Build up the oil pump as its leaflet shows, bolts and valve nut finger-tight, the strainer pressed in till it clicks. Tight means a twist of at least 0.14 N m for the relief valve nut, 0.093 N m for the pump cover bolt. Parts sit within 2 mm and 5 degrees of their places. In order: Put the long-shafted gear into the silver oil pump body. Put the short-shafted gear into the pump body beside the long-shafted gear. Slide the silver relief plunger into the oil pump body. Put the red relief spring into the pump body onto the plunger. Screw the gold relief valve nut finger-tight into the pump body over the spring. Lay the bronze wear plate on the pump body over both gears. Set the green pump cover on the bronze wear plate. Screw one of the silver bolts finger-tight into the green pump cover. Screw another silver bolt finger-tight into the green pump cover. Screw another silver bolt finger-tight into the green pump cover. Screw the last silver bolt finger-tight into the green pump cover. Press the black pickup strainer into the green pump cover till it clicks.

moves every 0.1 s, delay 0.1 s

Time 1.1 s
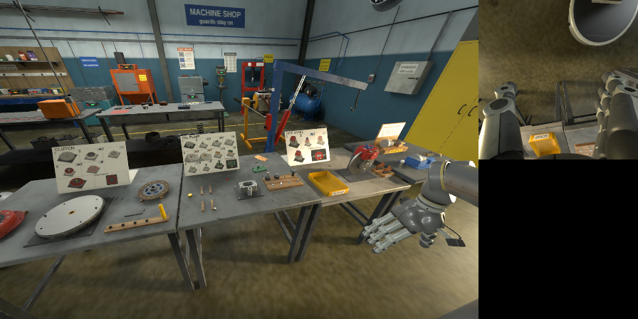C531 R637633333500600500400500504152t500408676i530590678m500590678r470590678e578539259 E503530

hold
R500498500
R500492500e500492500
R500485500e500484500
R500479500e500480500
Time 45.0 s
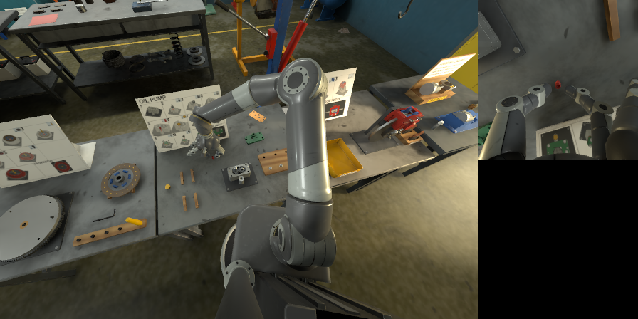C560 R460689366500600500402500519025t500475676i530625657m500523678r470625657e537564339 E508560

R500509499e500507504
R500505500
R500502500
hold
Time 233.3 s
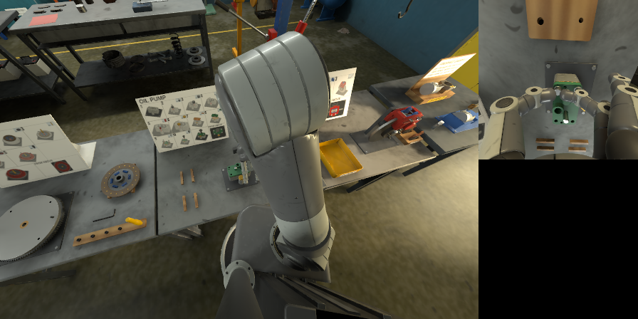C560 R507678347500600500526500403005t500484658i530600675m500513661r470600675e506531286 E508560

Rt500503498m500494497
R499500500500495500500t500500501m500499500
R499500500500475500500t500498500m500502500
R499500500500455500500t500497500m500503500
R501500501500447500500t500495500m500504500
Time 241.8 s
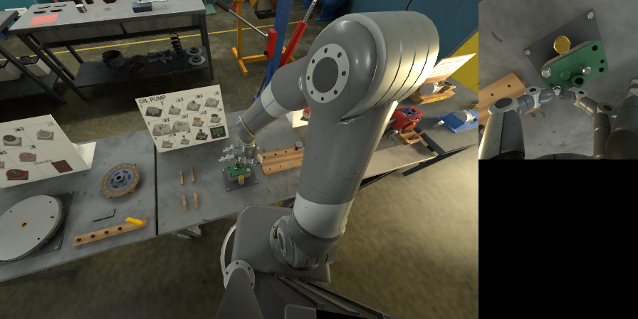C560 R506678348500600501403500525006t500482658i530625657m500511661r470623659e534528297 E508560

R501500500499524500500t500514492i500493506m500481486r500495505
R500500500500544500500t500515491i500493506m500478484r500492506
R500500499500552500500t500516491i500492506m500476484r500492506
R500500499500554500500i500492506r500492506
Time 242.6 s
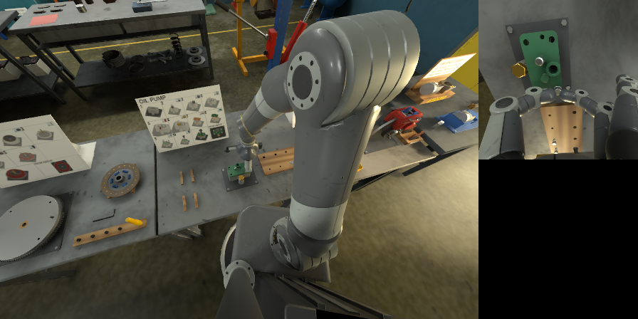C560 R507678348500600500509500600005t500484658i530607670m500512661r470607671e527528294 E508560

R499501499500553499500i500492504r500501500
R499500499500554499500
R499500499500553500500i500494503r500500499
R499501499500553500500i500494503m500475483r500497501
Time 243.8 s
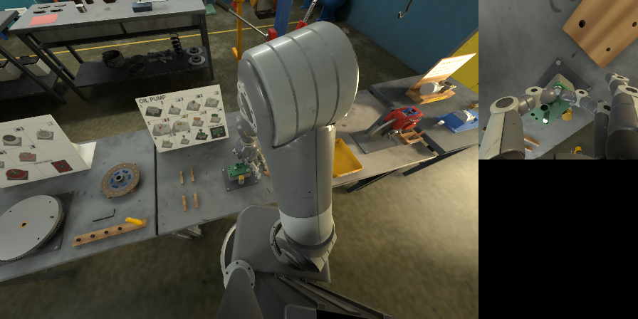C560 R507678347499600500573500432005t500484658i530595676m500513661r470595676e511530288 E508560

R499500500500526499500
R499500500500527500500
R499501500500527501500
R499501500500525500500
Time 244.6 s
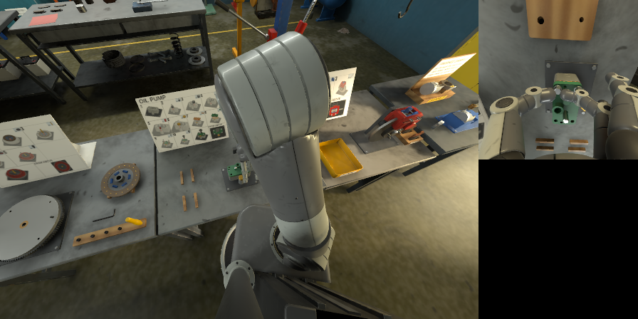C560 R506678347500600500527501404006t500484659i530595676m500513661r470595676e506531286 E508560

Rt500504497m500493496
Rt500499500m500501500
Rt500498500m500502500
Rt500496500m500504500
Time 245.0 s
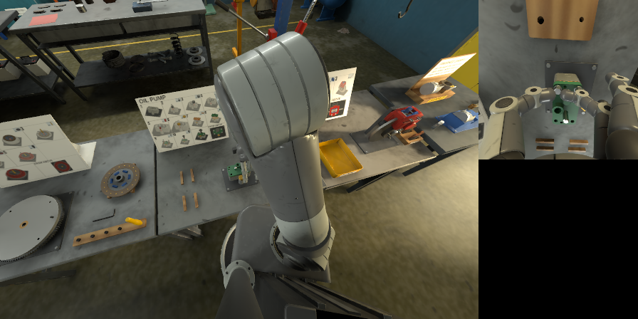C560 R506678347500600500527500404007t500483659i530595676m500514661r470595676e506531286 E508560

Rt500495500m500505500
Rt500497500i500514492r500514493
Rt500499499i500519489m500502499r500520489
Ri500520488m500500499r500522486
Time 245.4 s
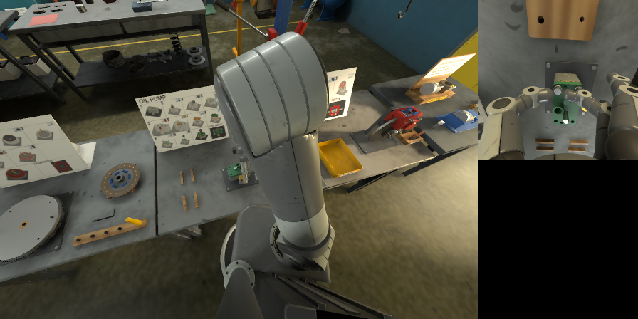C560 R506678347500600500527500404016t500479659i530605671m500518661r470605671e506531286 E508560

Rt500501499i500518488r500516489
Ri500512491r500512491
Ri500508493
Rr500503497
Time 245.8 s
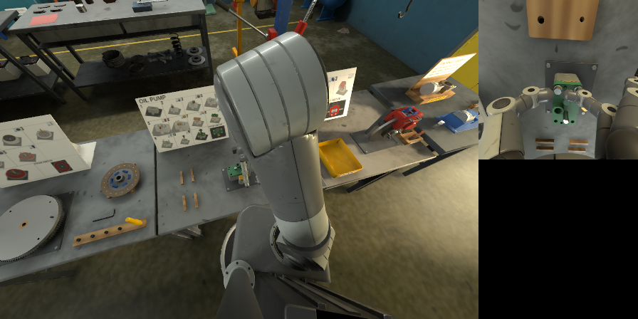C560 R506678347500600500527500404015t500480658i530622659m500518660r470623658e506531286 E508560

R501499500i500502498
R505492501500496500500r500501499
R512487501500491500500r500504496
R523489502500484500500
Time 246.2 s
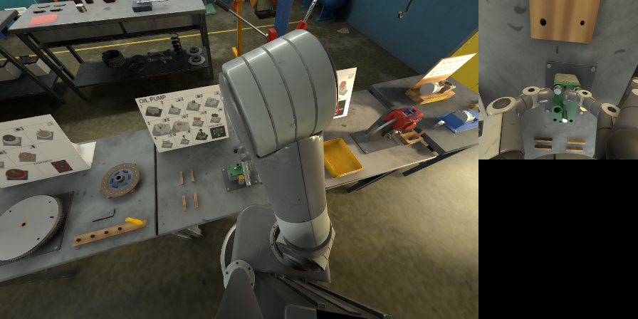C560 R509675348500600500534501406015t500480658i530624657m500518660r470621660e510529285 E508560

R532494504500478500500
R540498505500473499500
R545500505500470499500
R547501505499468500500
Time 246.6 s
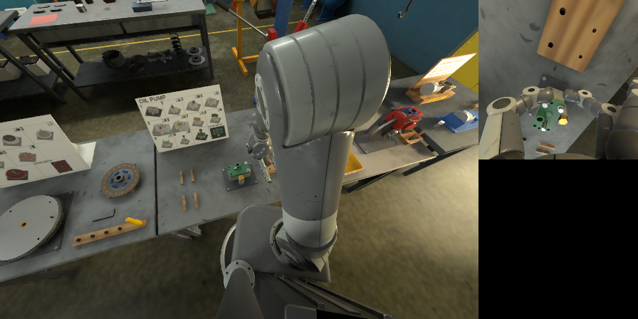C560 R526673350500600501568500427015t500480658i530624657m500518660r470622660e519527288 E508560

R548503505499467500500
R549505505500467500500
R549506505501467500500
R548507506501468499500
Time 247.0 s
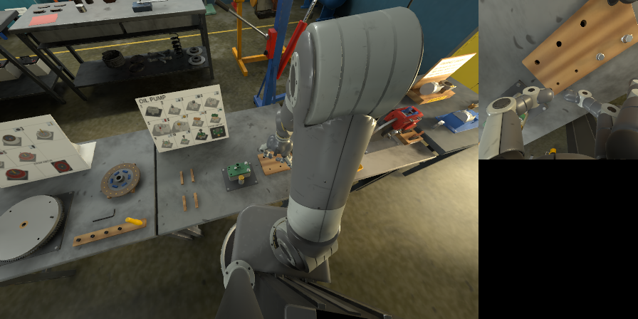C560 R548675352499600500595501470015t500480658i530624657m500518660r470622660e530528294 E508560

R545508505500469499500
R540510504500472500500
R534511504500476500500
R525512503500480499500
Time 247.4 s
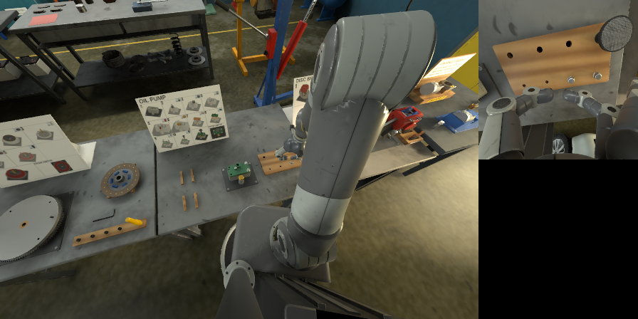C560 R566680354499600500599501513015t500480658i530624657m500518660r470622660e539531302 E508560

R515513502500485499500
R507508501501492500500
hold
hold
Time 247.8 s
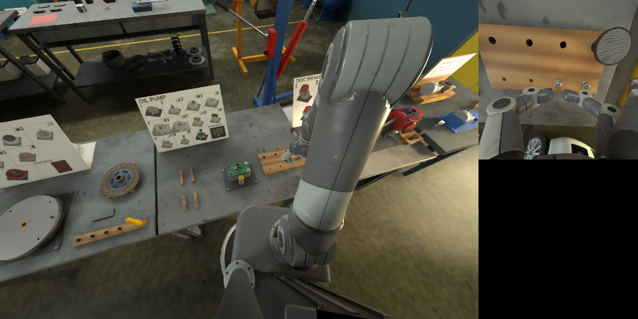C560 R570683355500600500596500528015t500480658i530624657m500518660r470622660e543533306 E508560

hold
R500500500
hold
R500503500
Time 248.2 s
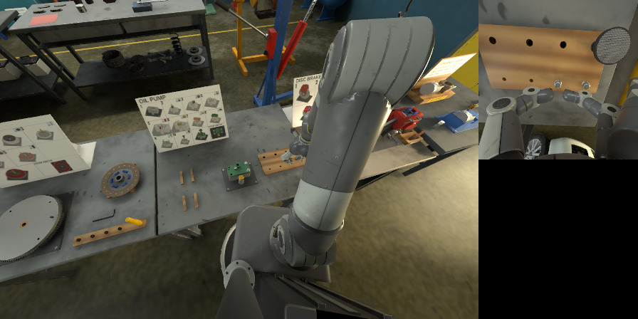C560 R570683355500600500596500527015t500480658i530624657m500518660r470622660e543533305 E508560

R500509501
R500512501
R500510501
R500508500
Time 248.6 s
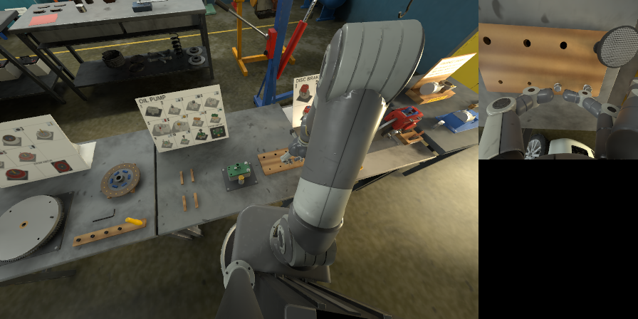C560 R570687355500600500596500527015t500480658i530624657m500518660r470622660e543535309 E508560

R500507500
R500505500
hold
hold
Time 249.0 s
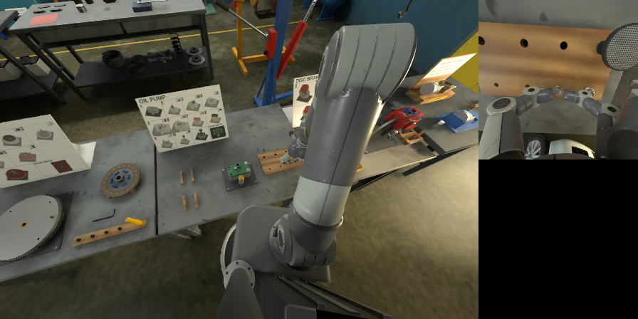C560 R570690355500600500596500527015t500480658i530624657m500518660r470622660e544536311 E508560

R500500500
hold
Rt500505500m500495500r500503497
hold
Rm500495500
Rt500504500m500494500
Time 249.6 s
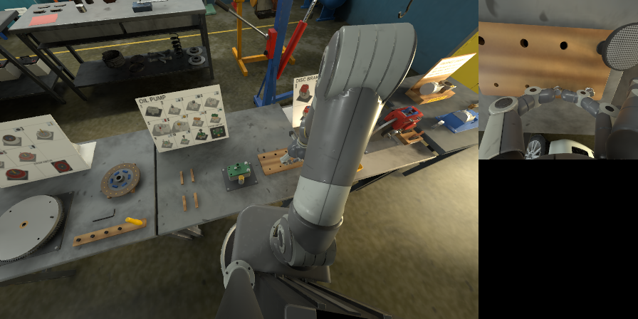C560 R570690355500600500596500527006t500484658i530624657m500514660r470621660e544536311 E508560

Rt500503500m500495500
Rt500500499m500497498
Rt500502498i500495504m500495496r500501499
Rt500504496i500493506m500492494r500496503
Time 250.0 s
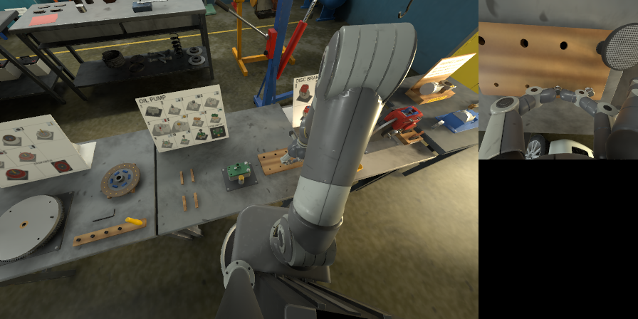C560 R570690355500600500596500527006t500484658i530624658m500512661r470621661e544536311 E508560

Ri500493506r500493506
Rt500506497i500492506m500492496r500493506
Ri500492506r500495504
Ri500492506r500495503
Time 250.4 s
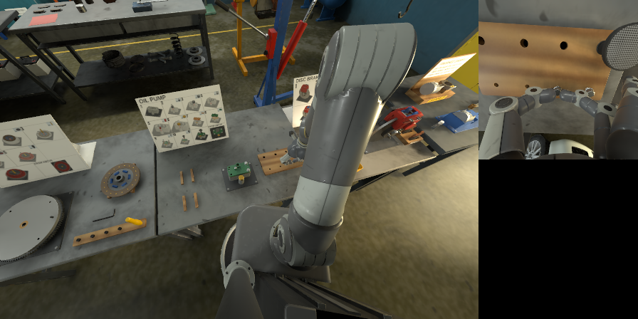C560 R570690355500600500596500527005t500484658i530614665m500512661r470612668e544536311 E508560

Ri500492505
R500497500t500505497i500492505r500498501
R500492500i500492505m500491495r500495503
R499487500i500492505r500494504
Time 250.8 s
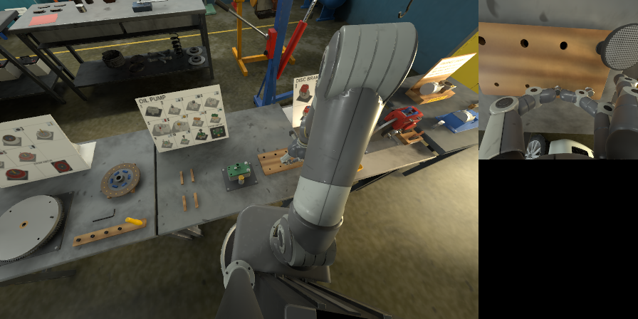C560 R570688355500600500596500527005t500484658i530605671m500513661r470607670e544535309 E508560

R498484500i500492504
R495481499
R487476498r500499500
R477474496499499500500i500497501r500501499
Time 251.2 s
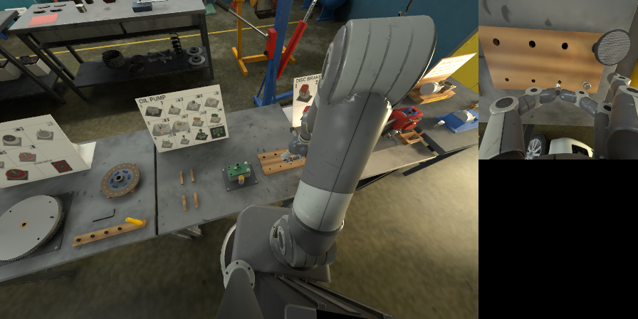C560 R567679355500600501596500527005t500484658i530597675m500513661r470602674e541530301 E508560

R468476494499497500500
R465481495499491500500r500498501
R467485496500483500500
R467489495500476500500
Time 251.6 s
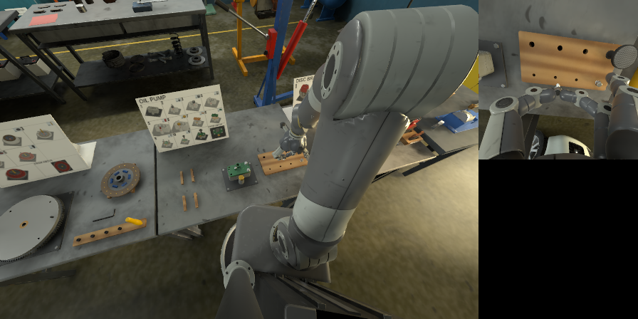C560 R553670352500600501591500541005t500484658i530595676m500513661r470601674e537526290 E508560

R463490494499470500500
R459490494499468500500r500498501
R457492494500467500500
R457493493500466501500
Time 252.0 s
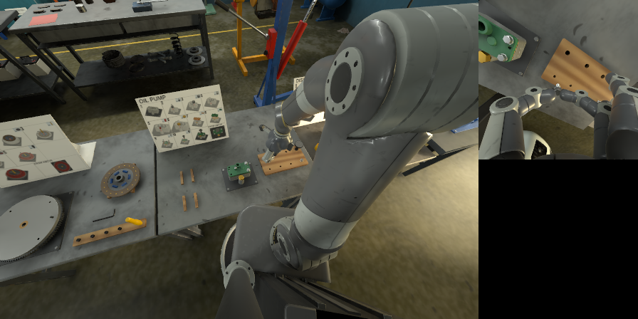C560 R535666350501600501561499579005t500484658i530595676m500513661r470600675e535523283 E508560

R456494493499466501500
R456496493499466500500
R455497493500466500500
R455498493500467501500
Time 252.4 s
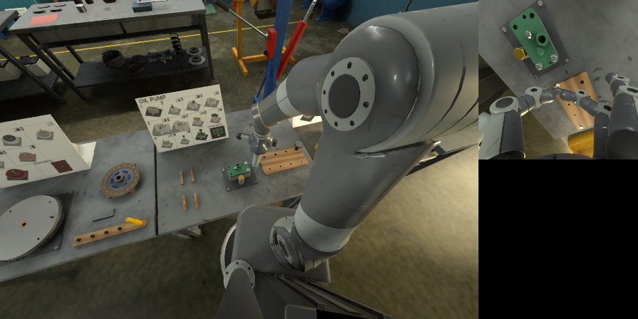C560 R515664346501600500512499599005t500484658i530595676m500513661r470599675e532523281 E508560

R456500494499467501500
R457502494499467501500
R459503494500469501500
R464504494500472501500
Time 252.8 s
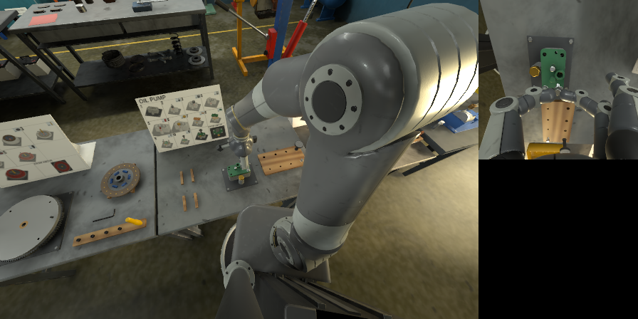C560 R496665344500600500462500593005t500484658i530595676m500513661r470599675e528524283 E508560

R471506495500477500500
R479508497500483500500
R488510498500489501500
R495509499500494501500
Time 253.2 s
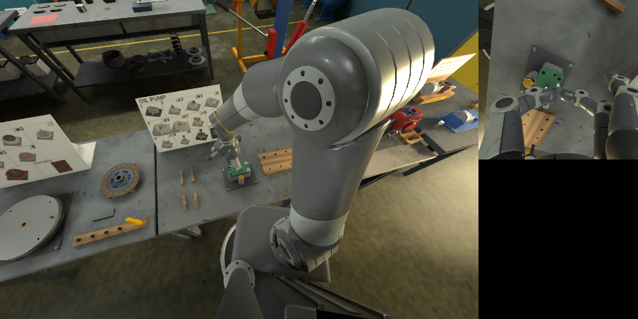C560 R486668342500600500438500578005t500484658i530595676m500513661r470599675e524526287 E508560

hold
hold
hold
R500500500
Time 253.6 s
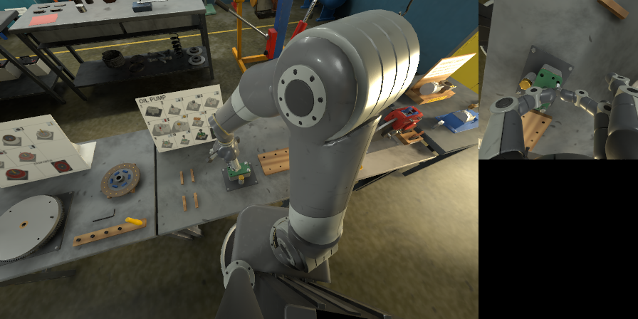C560 R485669342500600500436500577005t500484658i530595676m500513661r470599675e523527288 E508560

R500502500
R500505500
R500506500
R500506500
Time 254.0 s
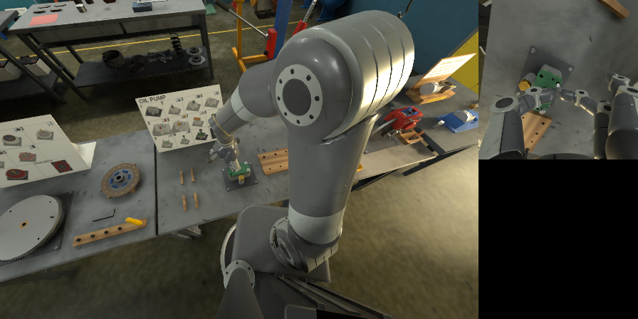C560 R485671342500600500437500577005t500484658i530595676m500513661r470599675e523527289 E508560

R500505499
R500504500
R500504500
R501505500
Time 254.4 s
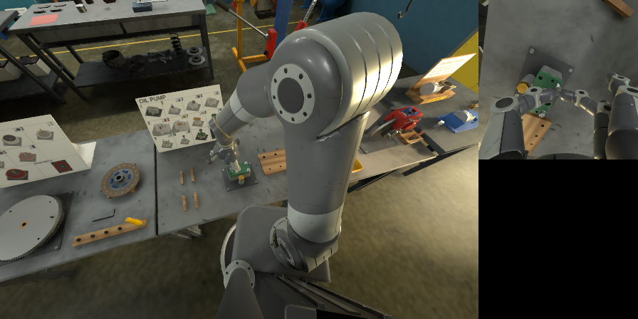C560 R485673342500600500437500577005t500484658i530595676m500513661r470599675e522528291 E508560

R501506500
R500507500
R499506500
R500503500
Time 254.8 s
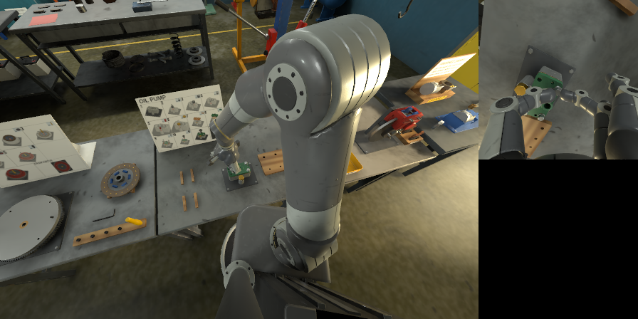C560 R485676342500600500437500577005t500484658i530595676m500512661r470599675e520529293 E508560

hold
hold
R500500500500507500500t500507496m500491495r500499500
R501500500500515500500m500490495
R501500500500526500500r500499500
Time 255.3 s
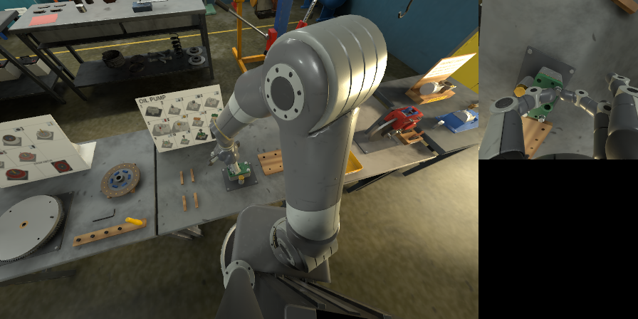C560 R485676342500600500443500582005t500484658i530595676m500512661r470598675e520529292 E508560

R501500500500535500500r500497501
R501500500500539500500
R501500500500539500500
R501500500500539500500
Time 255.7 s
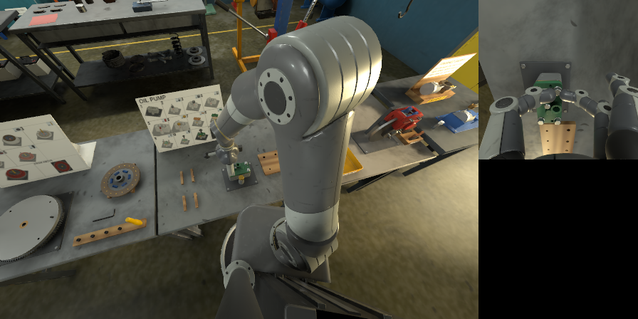C560 R485676342500600500493500600005t500484658i530595676m500512661r470596676e517529291 E508560

R500500500500536500500
R500500500500522500500
hold
hold
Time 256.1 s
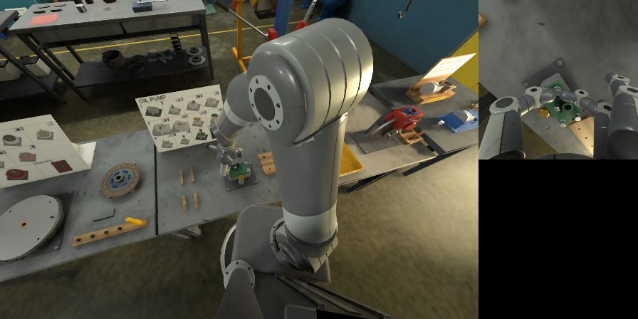C560 R485676342500600500535500594005t500484658i530595676m500512661r470595676e515529290 E508560

Rt500505497m500492496
Rt500502499m500497499
Rt500499500m500501500
R500500500500496500500t500498500m500502500
R500500500500482500500t500496500m500504500
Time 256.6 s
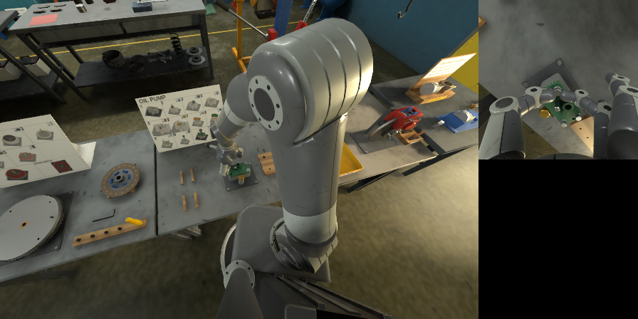C560 R485676342500600500534500594006t500484658i530595676m500513661r470595676e516529290 E508560

R500500500500467500500i500505497m500505500r500505497
R500500500500461500500i500516491r500516491
R500500500500463500500i500517491r500517491
R500500500500478500500i500521487r500516490
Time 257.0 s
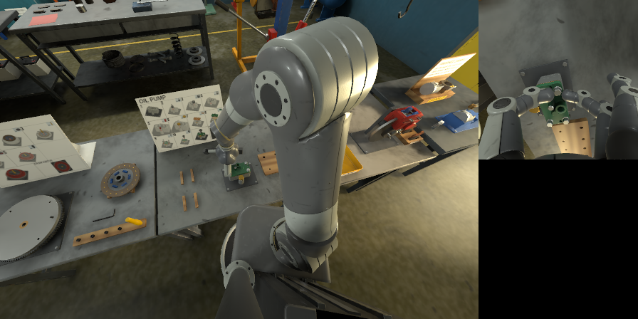C560 R485676342500600500485500599014t500480658i530604671m500517661r470604671e518529292 E508560

R500500500500493500500i500515489m500500499r500514490
Ri500511491r500512491
Ri500506495r500509493
R500500500500497500500t500505500i500504497m500496500r500505496
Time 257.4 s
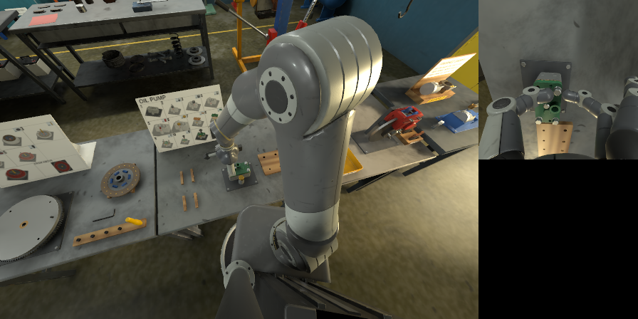C560 R485676342500600500472500596014t500480658i530622659m500517660r470622659e519529292 E508560

R500500500500477500500m500495500
R500499500500460500500e504499503
R500499500500472500500t500500499m500495500
R500500500500491500500t500499499m500495500
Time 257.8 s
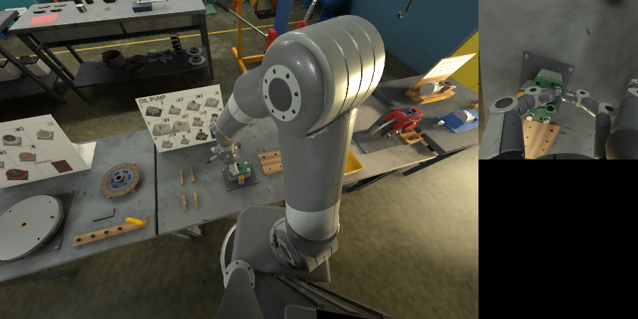C560 R485676342500600500439500579006t500483659i530625657m500513660r470625657e520529293 E508560

Rm500499500
R500500499500505500500t500502499i500499501m500497498r500499501
R501500499500524500500t500505498i500496504m500494496r500496504
R501500500500544500500t500507497i500491507m500491494r500491507
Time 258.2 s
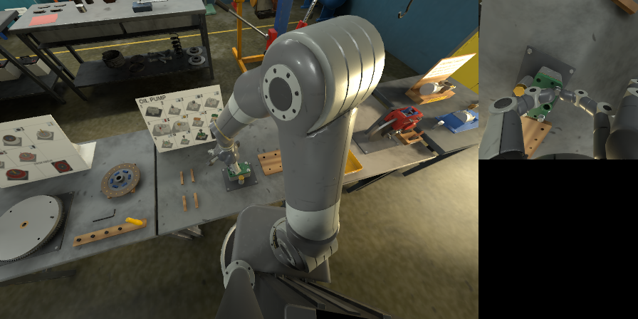C560 R485677342500600500443500582006t500483658i530624657m500512661r470624657e519529292 E508560

R501500500500553500500t500506497i500491507r500491508
R500500500500554500500t500506497i500492506m500490494r500492506
R500500500500553500500i500492506r500492506
R500500499500553500500i500492505r500492505
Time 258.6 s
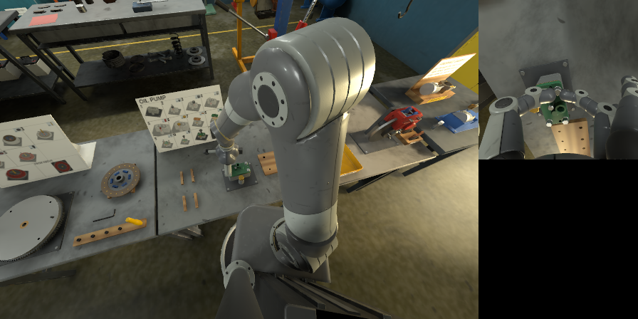C560 R485677342500600500519500598006t500483658i530615665m500512661r470615665e515529290 E508560

R500500499500553500500i500492505r500492505
R500500499500553500500t500506497i500492505m500489494r500492505
R500500499500553499500i500492505r500492505
R500500499500549499500i500492505r500492504
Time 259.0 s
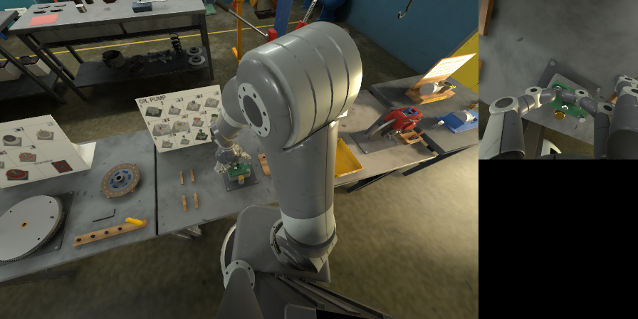C560 R486677342499600500586501552005t500484658i530605671m500512661r470605671e511529287 E508560

R500500500501530500500
R499500500500510500500
R499500500
Ri500500499r500492504
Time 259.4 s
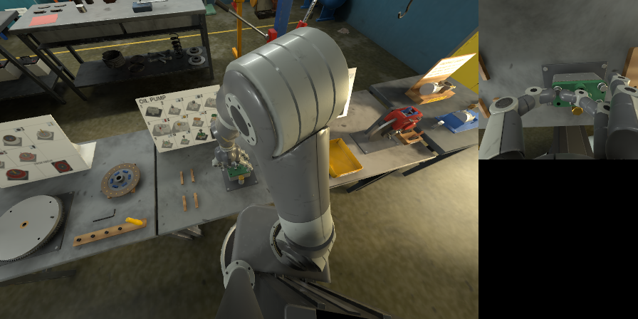C560 R486677342500600500599500516005t500484658i530599675m500512661r470605671e509530286 E508560

Rt500505497m500492495r500494503
Rt500502499i500501500m500497498r500498501
Rt500499500i500501500m500501500r500501500
R499500500501499500500t500497500m500502500r500500501
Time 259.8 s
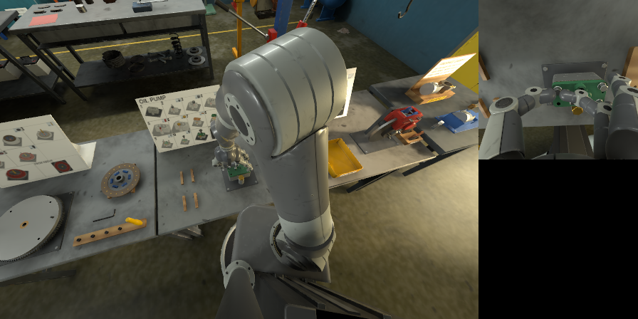C560 R486677342500600500599500516006t500484658i530600675m500512661r470605671e509530286 E508560

R499500500501495500500t500496500m500504500r500499501
R500500500500476500500t500496500m500504500r500499500
R501500500499456500500t500498500r500501499
R500500500500448500500i500510495m500503500r500507495
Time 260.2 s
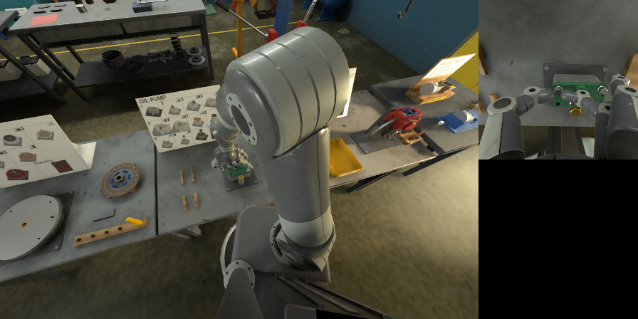C560 R486677342500600500591500541013t500480658i530599675m500516661r470605671e511529287 E508560

R500500500500446500500i500515491m500501499r500513491
R500500500500446500500i500514491r500514490
R500500501500447501500i500508494r500512491
R500500500499447500500i500514489r500508494
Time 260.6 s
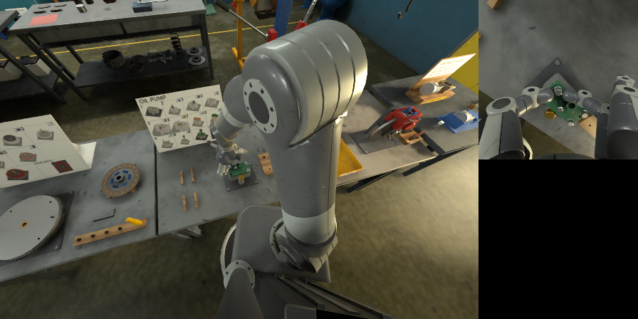C560 R485677342500600500530499595015t500480658i530611669m500517660r470618662e516529290 E508560

R500499500499451500500
R500499500500470500500r500502498
R500500500i500505496r500501499
R500500500500499500500i500503497
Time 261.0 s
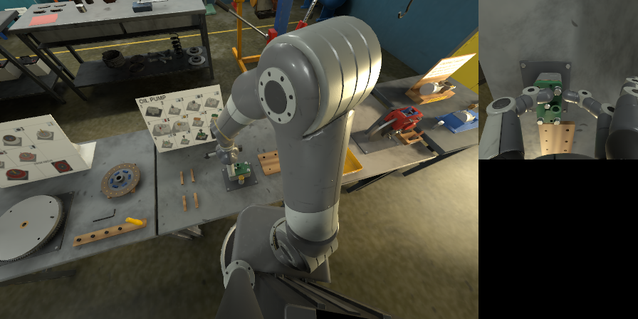C560 R485677342500600500473500596015t500480658i530622659m500517660r470624658e519529292 E508560

hold
R500500500
hold
hold
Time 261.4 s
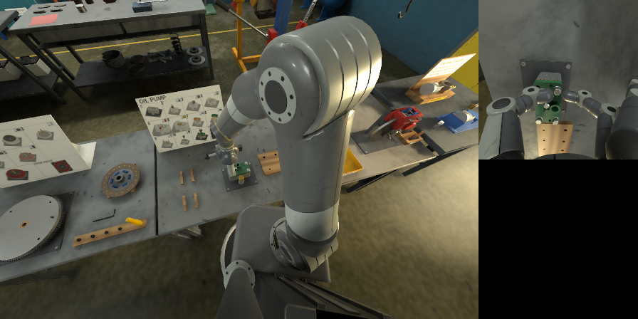C560 R485677342500600500473500596015t500480658i530624657m500517660r470625657e519529292 E508560

hold
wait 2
R500501500500477500500t500505500m500495500
R500501500500458500500
R500500500500470500500t500505500m500495500
